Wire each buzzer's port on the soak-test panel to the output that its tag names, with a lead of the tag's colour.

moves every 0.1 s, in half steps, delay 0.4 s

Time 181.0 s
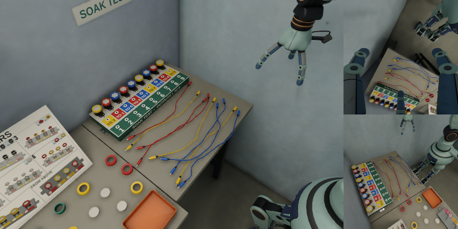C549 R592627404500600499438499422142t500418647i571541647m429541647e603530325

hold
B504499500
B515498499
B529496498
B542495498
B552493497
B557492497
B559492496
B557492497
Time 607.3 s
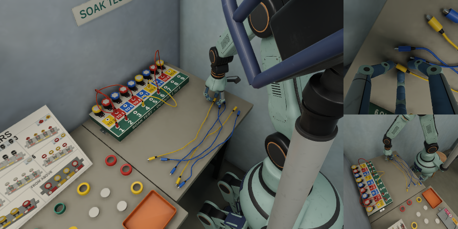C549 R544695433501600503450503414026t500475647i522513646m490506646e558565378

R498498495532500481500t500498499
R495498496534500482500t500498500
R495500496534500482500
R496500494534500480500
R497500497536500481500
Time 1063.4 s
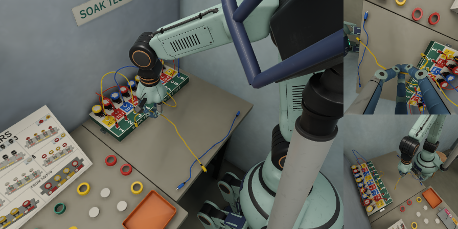C549 R480650374500600500435500576000t500496649i505504649m495505649e558555350

R508456526501466498500
R510454527500464500500
R512454525500466500500
R516456527500466500500
R523462531502464501500
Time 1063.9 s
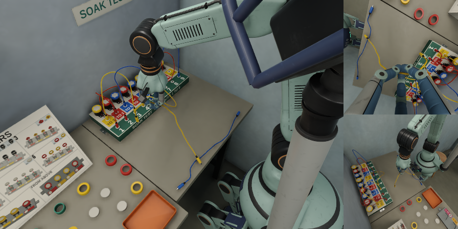C549 R481642378500600500426500567000t500496649i505504649m495505649e560555350

R529470531503464499500
R538478530501466498500
R543486529501466498500
R543498528500466500500
R547506524500464500500
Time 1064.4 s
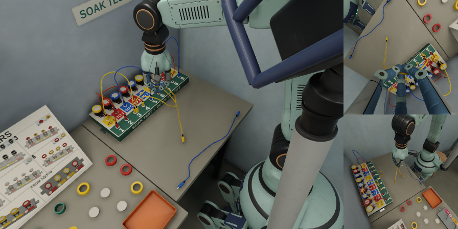C549 R485630386499600500408500539000t500496649i505504649m495505649e564554349

R549514519501464498500
R547520512503466499500
R542528506503466499500
R535532502501464498500
R528532497500464500500
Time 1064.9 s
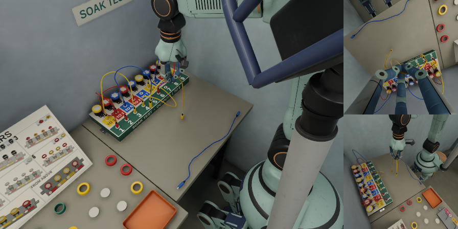C549 R497627393499600499400499507000t500496649i505504649m495505649e570552346

R520526496500466500500
R515518494501470498500
R508512496501478498500
R503506499500488500500
R500502500
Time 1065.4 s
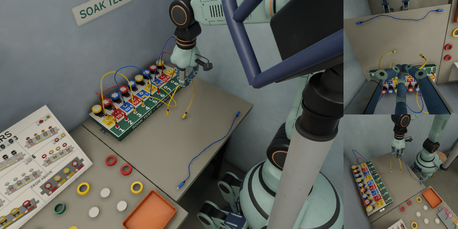C549 R508635395500600500404500473000t500496649i505504649m495505649e575551342

hold
R500500500
hold
hold
R498498495
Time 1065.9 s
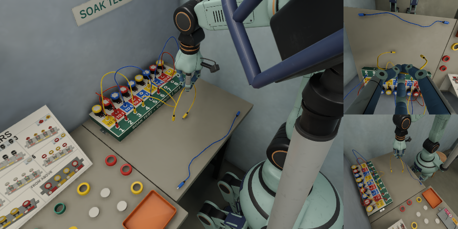C549 R510638394500600500410500457000t500496649i505504649m495505649e576551342

R492496487500502500500
R485494476
R480492466500502500500
R476488458500502500500
R474486453500504500500
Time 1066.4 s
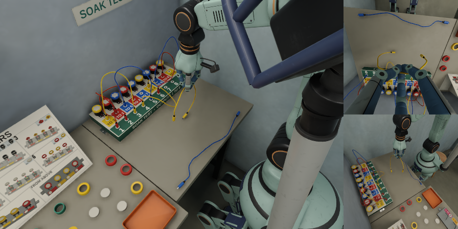C549 R510638394500600500410500457000t500496649i505504649m495505649e576551342

R470486452
R470488452497502501500
R471490450497502501500
R471494450497504501500
R475510455
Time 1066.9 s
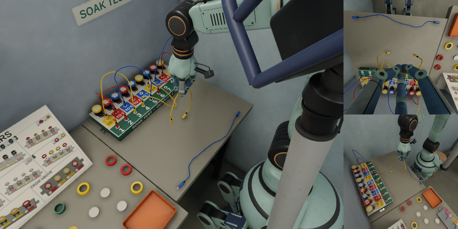C549 R504635384500600501409501460000t500496649i505504649m495505649e578551342

R479528463500502500500
R489544482500502500500
R499554497500504500500
R506558506
R509556510499502502500
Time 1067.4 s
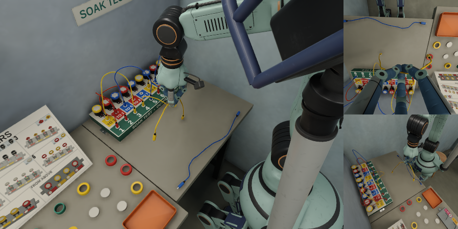C549 R496634371500600500408500462000t500496649i505505649m495505649e577551344

R511556512499502502500
R511558512500504500500
R511556512
R509556511500502500500
R509550511500502500500
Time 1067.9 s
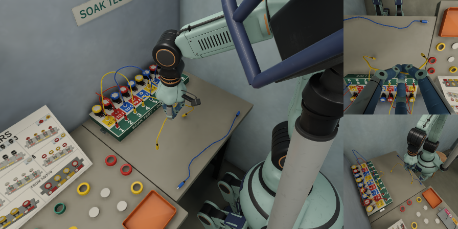C549 R496648369500600500407500464000t500496649i505505649m495505649e573552345

R508542509500504500500
R504530506
R503520503
hold
hold
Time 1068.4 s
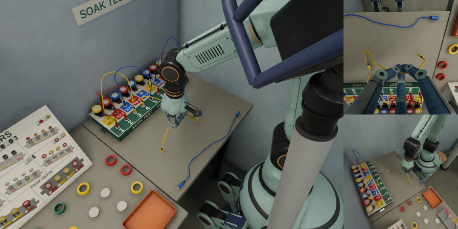C549 R499663373500600500406500467000t500496649i505505649m495505649e567553347

R500500500
hold
hold
hold
hold
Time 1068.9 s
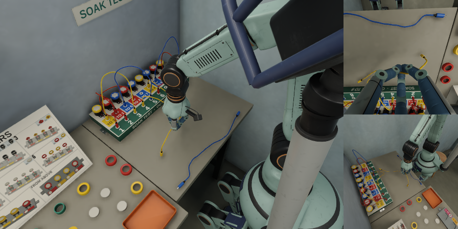C549 R499668373500600500405500468000t500496649i505505649m495505649e565553348

hold
R502500501500502500500
R506500496500504500500
R510502491500506500500
R517504481500510500500
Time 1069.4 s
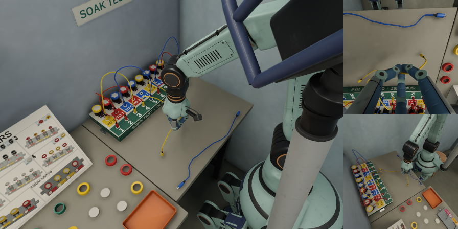C549 R499668373500600500405500468000t500496649i505505649m495505649e565553348

R526504473500512500500
R533504465500512500500
R536508462500512500500
R536514464500512500500
R533522467498512499500
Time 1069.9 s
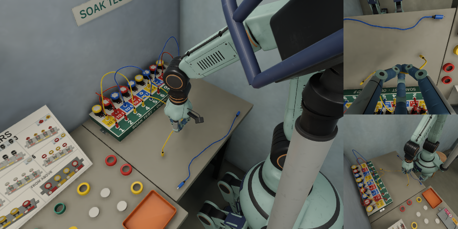C549 R502668371500600500404500473000t500496649i505505649m495505649e567553347

R522536480498512499500
R509546492498512499500
R498550506500512500500
R491550514500512500500
R488550517500512500500
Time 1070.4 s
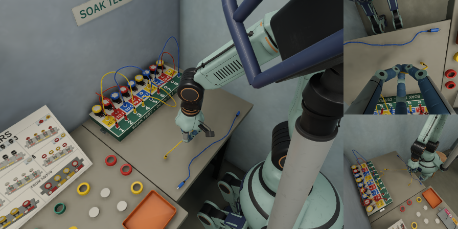C549 R511672362500600500401500484000t500496649i505505649m495505649e575551345

R485550518499512502500
R486546516499512502500
R489540513500512500500
R492528510502510501500
R496516505502508501500
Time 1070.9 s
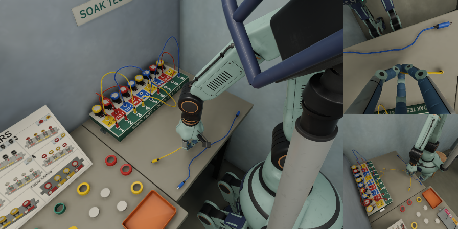C549 R511685363501600500400501496000t500496649i505505649m495505649e563554349

R499508502
hold
hold
Ri480487485
hold
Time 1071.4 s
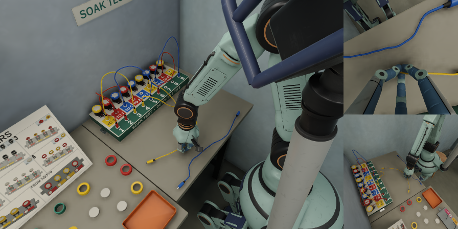C549 R508694366500600500400500506000t500496649i505504649m495505649e553558353

hold
hold
hold
hold
hold
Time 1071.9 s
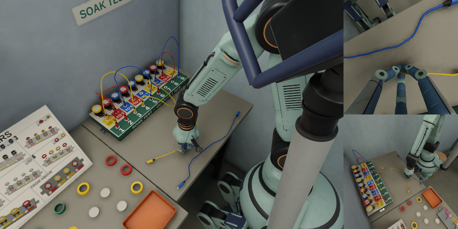C549 R508694366500600500400500506000t500496649i506504649m495505649e553558353

hold
hold
hold
hold
hold
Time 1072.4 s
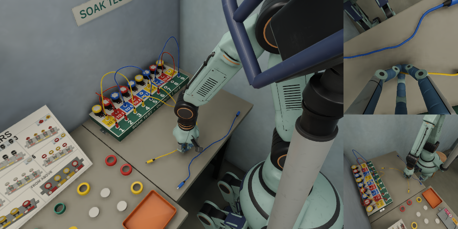C549 R508694366500600500400500506000t500496649i506504649m495505649e553558353

R494500498500494500500
R489500496500486500500
R480498491500480500500
R471494486500478500500
R461492484500476500500
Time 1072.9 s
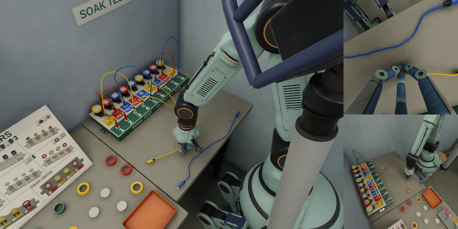C549 R508694366500600500400500506000t500496649i506504649m495505649e553558353

R453492488500476500500
R450494498500476500500
R450498510500478500500
R459502520499478502500
R471506522499478502500
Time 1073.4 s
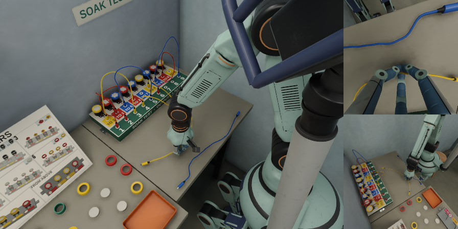C549 R501693364500600500401500489000t500496649i506505649m495505649e550559352

R482504517500480500500
R487502513500484500500
R496502507500492500500
hold
hold
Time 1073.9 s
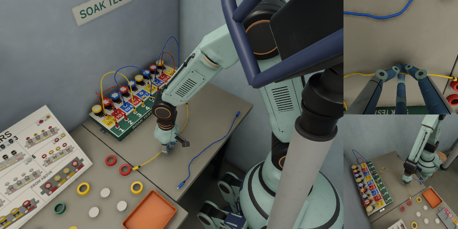C549 R490693366500600500405500468000t500496649i506505649m495505649e543562354

hold
hold
hold
hold
R501500503500496500500
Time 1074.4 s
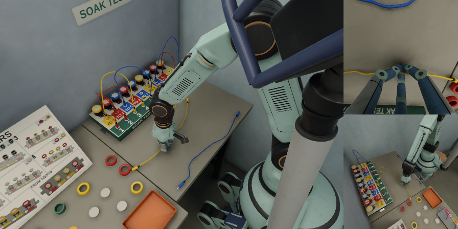C549 R488694368500600500408500461000t500496649i506505649m495505649e542563355

R504500506500494500500
R510502514500492500500
R514502520500490500500
R517502523500490500500
R516502520500490500500
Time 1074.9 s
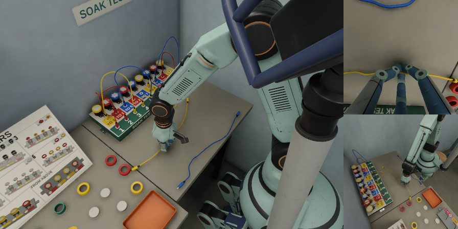C549 R488694368500600500409500460000t500496649i506505649m495505649e542563355

R511502517500492500500
R507502511502494501500
hold
hold
hold
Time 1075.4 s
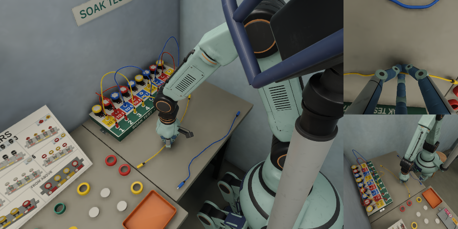C549 R492694373500600500412500452000t500496649i506505649m495505649e543563356

Rt500496500i504501500m496501500
hold
Rt500496500i504501500m496501500
Rt500496499i504502500m496501500
Rt500496499i504502500m496502500
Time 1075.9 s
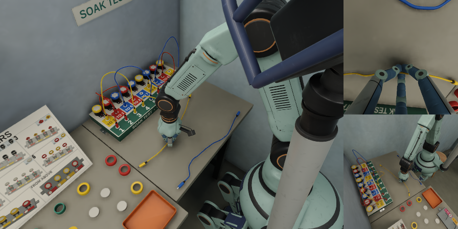C549 R493694374500600500414500450000t500496649i506505649m495505649e544562357

Rt500496499i504502500m496502500
Rt500496499i504502500m496502500
Rt500496499i504502500m496502500
Rt500495499i504502500m496502500
Rt500495499i504502500m496502500
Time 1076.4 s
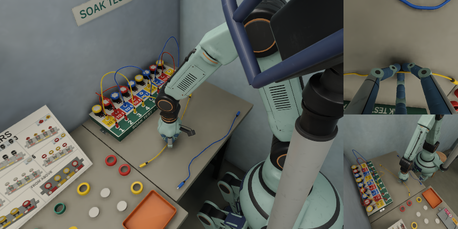C549 R493694374500600500414500450007t500490648i511507648m490506649e544562357

Rt500495500i504502500m496502500
Rt500493500i504502499m496502499
Rt500494500i504502499m496502499
Rt500495500i503502499m496502499
Ri503502499m497502499
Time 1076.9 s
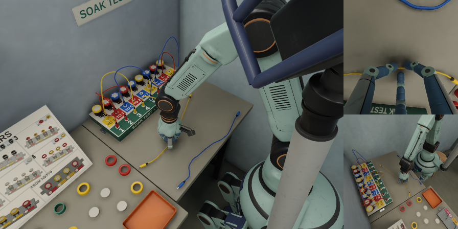C549 R493694374500600500414500450020t500483646i516509648m484509649e544562357

Ri503502499m497502499
hold
Ri501501500
hold
hold
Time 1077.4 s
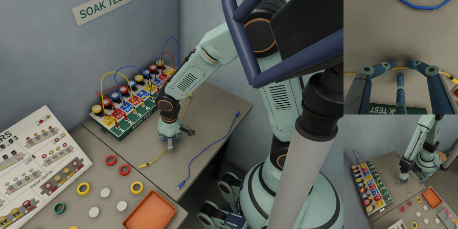C549 R493694374500600500414500450032t500475646i521512647m479512648e544562357

hold
hold
hold
hold
hold
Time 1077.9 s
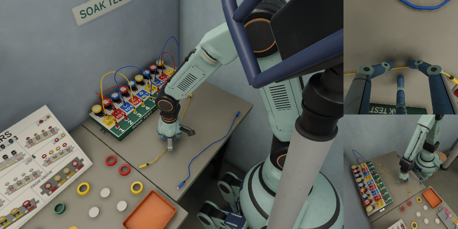C549 R493694374500600500414500450036t500475646i523513647m477513647e544562357

hold
hold
hold
hold
hold
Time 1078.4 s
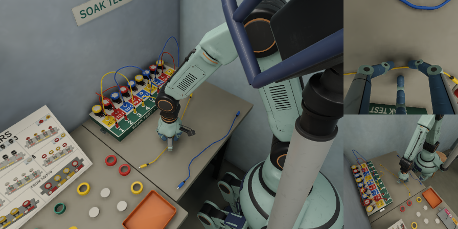C549 R493694374500600500414500450036t500475646i523513647m477513647e544562357

hold
hold
hold
hold
hold
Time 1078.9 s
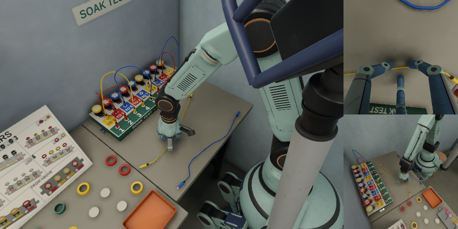C549 R493694374500600500414500450036t500475646i523513647m477513647e544562357

R500488500501492498500
R500474500501486498500
R502454501500480500500
R504436506500476500500
R509420524501474498500
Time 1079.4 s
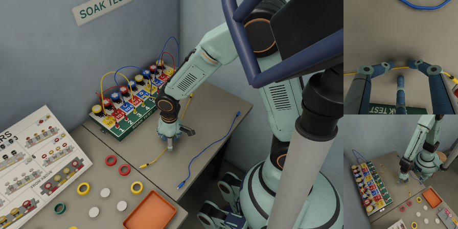C549 R493694374500600500414500450036t500475646i523513647m477513647e544562357

R512416546501474498500
R518430570501474498500
R526450589501474498500
R529470601501474498500
R529484605503474499500
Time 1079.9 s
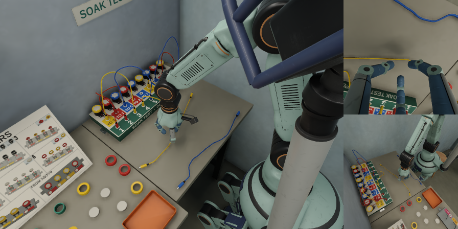C549 R494680377500600501425501434036t500475646i523513647m477513647e553558353

R529496605503474499500
R530500603503474499500
R530504603503474499500
R529506605503474499500
R529512605503472499500
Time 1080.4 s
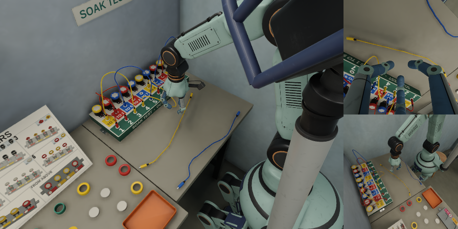C549 R501668401500600501443501418036t500475646i523513647m477513647e558557355

R526522596503474499500
R519540568503478499500
R509552535503484499500
R502548513504490499500
R499532502
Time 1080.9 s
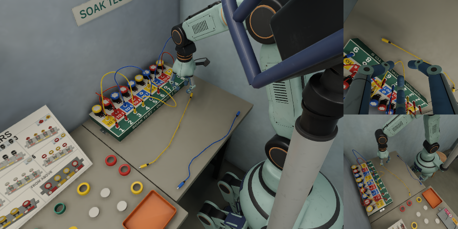C549 R509669429500600501466501406036t500475646i523513647m477513647e554562368

R501516498
R501506498500500500500
hold
hold
hold
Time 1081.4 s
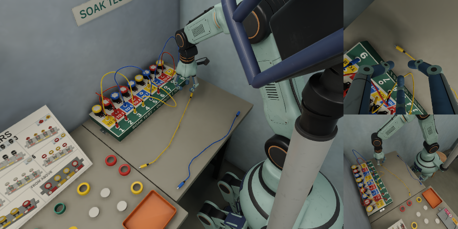C549 R511680439501600503478503402036t500475646i523513647m477513647e550567376

R506508502500502500500
R513518506500504500500
R521530512500506500500
R528540512500506500500
R524542510500506500500
R514538507
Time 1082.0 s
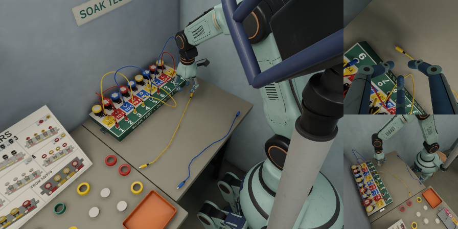C549 R512681439501600503478503403036t500475646i523513647m477513647e550568377

R506528502500502500500
R502516501
R500508500
hold
hold
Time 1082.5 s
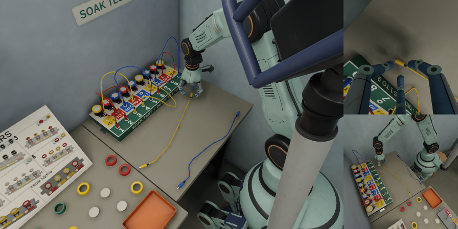C549 R518691441501600502473502404036t500475646i523513647m477513647e549571382

hold
Rm501500500
hold
hold
hold
Rm501499500
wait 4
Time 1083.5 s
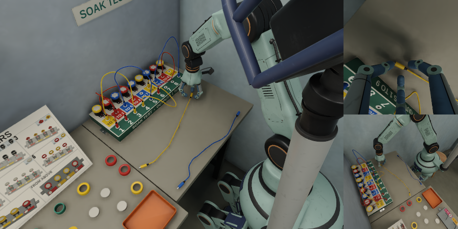C549 R518693441501600502473503404035t500475646i523513647m478513647e549572383

R500508500i492495501m509495500
R500516500
R500512500i491495500
Rt500501501i493496499
Ri492495498
Rt500502501i496497499m501499500
Rt500502500i499499500
hold
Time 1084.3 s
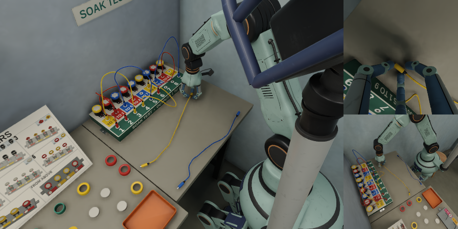C549 R518695441501600502473503404024t500475646i516509648m486508647e548573384

Rt500502498i501500499
hold
Rt500501497
R501500498505500498500t500500498
R501500498512500496500t500499499m501500499
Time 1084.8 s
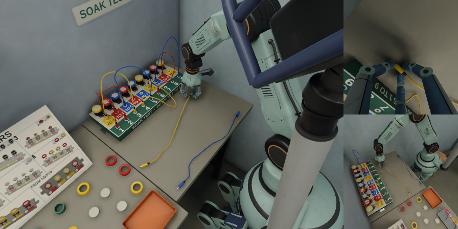C549 R518695441501600503473503404019t500476647i512507647m487507647e548573384

R499498497521500495500t500499501i499500500m502500498
R499498497518500496500t500499503
Rt500499502i499500501
Ri498500501m501500500
R500500500i497499501m501500501
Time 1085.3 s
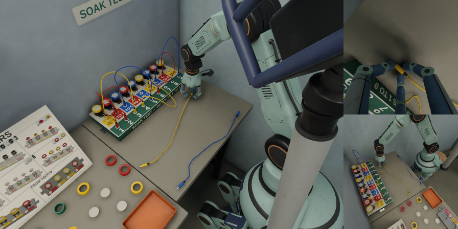C549 R518695441502600507473507404019t500476644i512507646m488507647e548572382

Ri497499500m500500502
Ri497499499m500500502
Rt500501500i497499498
R500502500503500499500i498500497m501500500
R500500500515500494500i500501497m501500499
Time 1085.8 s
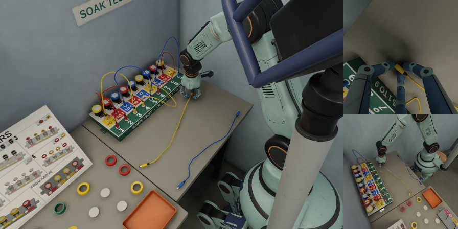C549 R518695441504599515473515405019t500475647i512507647m488507646e548570380

R501500498528500493500i501502498m502500498
R498500495535500491500m502499497
R498498495537500490500i501502501m502499497
R496498494537500490500i501501503m501499497
R496500494537500491500i498499502
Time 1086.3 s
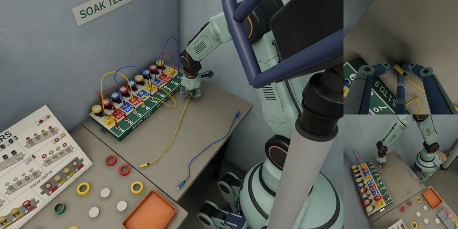C549 R518695441506598519473520406018t500476647i511506646m488507648e547570379

R497500497535500491500i498498502m499500501
R497500497535502491500i498498500
R497500497537502490500i498498499m499501502
R498500495537500490500i499499499
R498500495537500491500i500500499m500500501
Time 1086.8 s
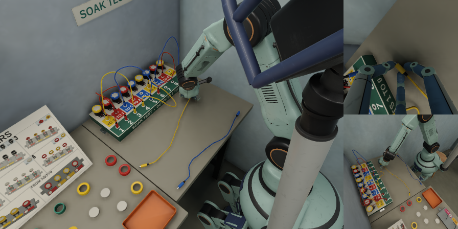C549 R518694440514585550477552418018t500476647i513508647m490506644e543569373

R498502495534500493500
R499502497521500495500
hold
hold
R500500500
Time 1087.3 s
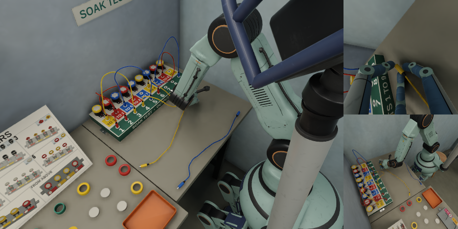C549 R518693440522562575483578440018t500476647i511506647m488507646e534575372

hold
Rt500511500
hold
hold
hold
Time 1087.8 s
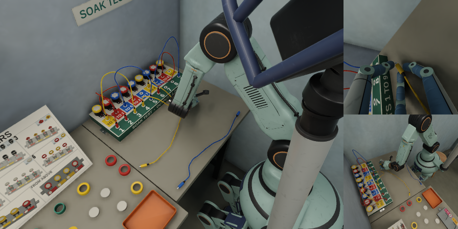C549 R517693440523555581485584447018t500476647i512507647m488507647e530577373

Rt500503499
Rt500503499
hold
Rt500503499
Ri499499499
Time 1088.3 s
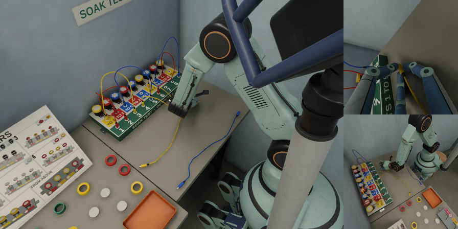C549 R517693440523555581485584447012t500486647i512507647m488507647e530577373

Rt500501498i499498499m501500499
Rt500499499m502500499
Rt500498499
Rt500497500m502500499
Rt500503501i500501500m499500500
